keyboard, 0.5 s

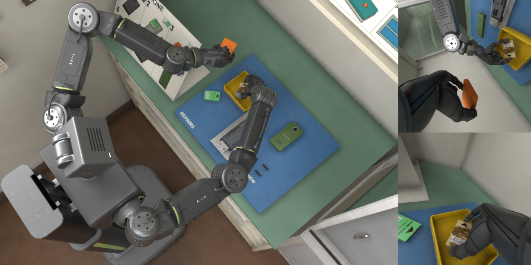R 146 1394 623, -32 95 6, 20 1 98, 38, tips 13 3 105, 12 71 105, 5 37 53, -8 35 47, -18 35 43. L 66 1195 674, 47 42 77, -85 0 52, 27, tips 13 -13 105, 13 -68 105, 6 -38 53, -9 -36 47, -18 -35 43. Base. Camera 1448, -2 95 31, 100 2 0

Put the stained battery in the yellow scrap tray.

R> a1 f11 thumb 0 -15 0 index -1 14 1 L> x15
